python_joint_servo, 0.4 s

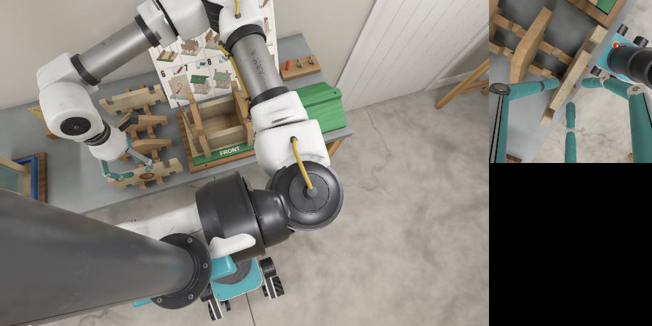R joints 103 5 -98 108 -81 81 103, 308 132 116, 0 0 -100, -100 3 0, 40, tips 0 -26 200, 22 13 199, -23 13 199. Torso joints 362. Base. Camera -38 -97 792, 35 -9 -93, -32 -95 -3
arm.servo_j([1.803, 0.085, -1.703, 1.888, -1.421, 1.408, 1.806])
arm.gripper.move(0.040)
arm.move_thumb(0.000, -0.026, 0.200)
arm.move_index(0.022, 0.013, 0.199)
arm.move_middle(-0.023, 0.013, 0.199)
torso.move(0.362)
base.move(0.000, 0.000, 0.000)

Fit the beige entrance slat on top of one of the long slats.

arm.servo_j([1.761, 0.082, -1.744, 1.895, -1.476, 1.366, 1.828])
arm.move_index(0.022, 0.014, 0.199)
arm.move_middle(-0.022, 0.013, 0.200)
